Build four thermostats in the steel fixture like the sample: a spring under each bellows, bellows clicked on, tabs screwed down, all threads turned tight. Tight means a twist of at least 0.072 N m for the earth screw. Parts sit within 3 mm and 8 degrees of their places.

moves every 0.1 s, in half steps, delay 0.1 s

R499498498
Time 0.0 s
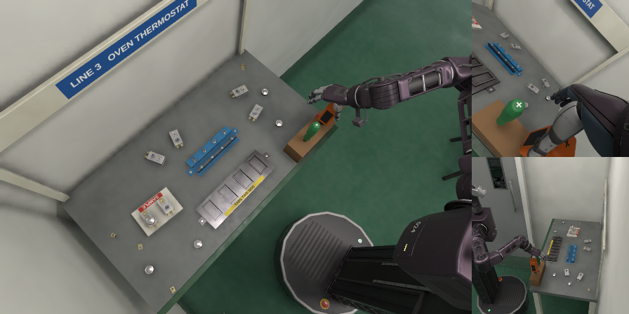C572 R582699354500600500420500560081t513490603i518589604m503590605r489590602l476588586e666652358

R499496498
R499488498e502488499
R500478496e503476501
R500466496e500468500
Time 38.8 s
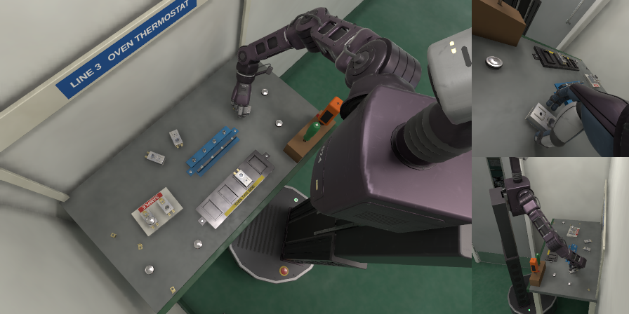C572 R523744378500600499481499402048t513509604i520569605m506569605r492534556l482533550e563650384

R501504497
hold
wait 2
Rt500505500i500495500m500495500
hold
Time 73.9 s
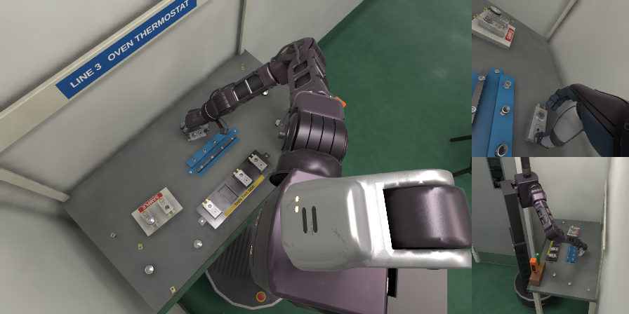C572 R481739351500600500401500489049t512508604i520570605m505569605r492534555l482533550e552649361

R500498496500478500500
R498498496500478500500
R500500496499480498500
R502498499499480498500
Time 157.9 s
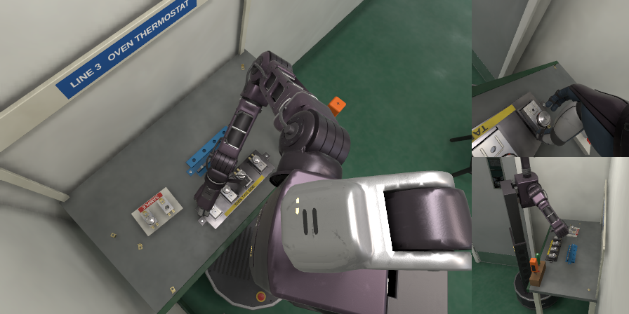C572 R495735286501600499448500415043t512513604i520567606m506569605r492534550l482535545e533657357

Rr500500502l500499502
Rl500500501
Rr500500502l500500501
Rt500501500r500500502
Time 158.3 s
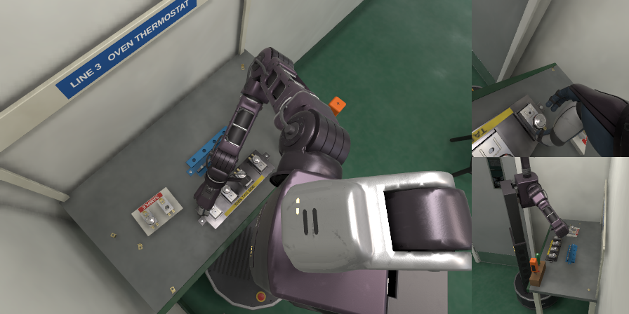C572 R495732286501600499448500415043t513511604i520567606m506567605r492534554l482533549e534656358

hold
Rt513507501i501508500m500504501r500500502
Rt534523495i501525495m500517502r499499513l501498504
Rt544542482i502539487m499536498r497520540l497505524
Rt532555467i502543478m498551485r493564541l490534538
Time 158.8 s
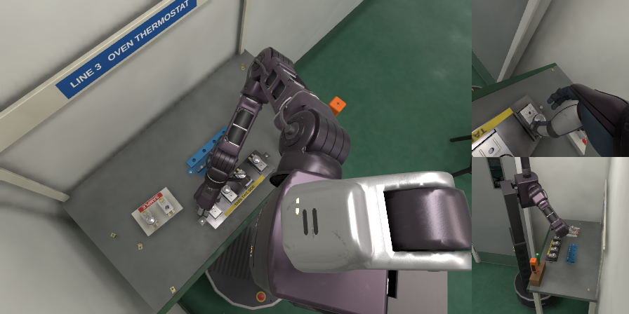C572 R495732286501600499448500415044t536523604i521583604m506577607r492532563l483532552e533656358

Rt499558461r494583517l480563522
Rt489539471m499521487r496570487l484562501
Rt494516486i500503497m500509492r500526487l496539486
Rt497501500i497491508m500499500r501505495l500510493
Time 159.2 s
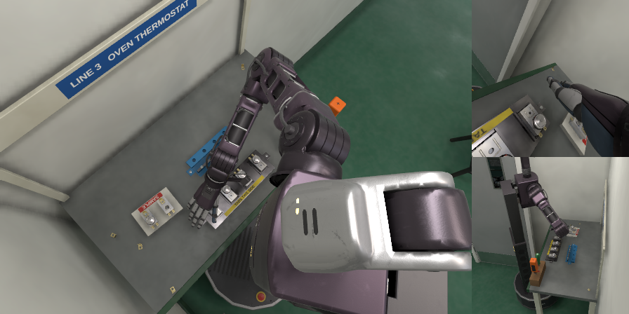C572 R495732286501600499448500415023t551585564i523618584m504622592r485615589l465594580e533656358

Rt497488509i492467521m499465515r501481511l502498501
Rt488476512i492441523m500425503r503441508l506467512
Rt479466507i496432511m501421472r505422479l513440496
Rt472463496i499454502m502449461r505440457l514442473
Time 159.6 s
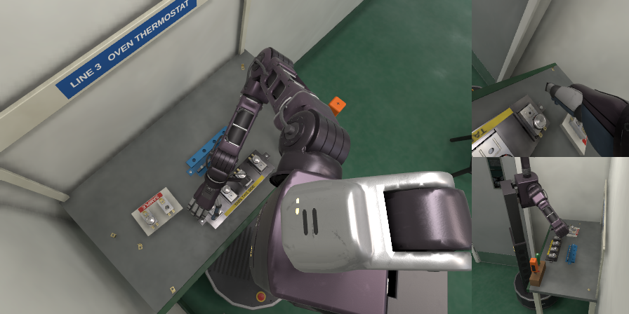C572 R495732286501600499448500415000t543570574i514577607m503569603r487577600l470580586e533656358

Rt480475493i501476497l505466464
Rt489486496i500494498
Rt494494497m500499495l503500494
R499498498498498501500t498498498i500499500m500500496l501500497
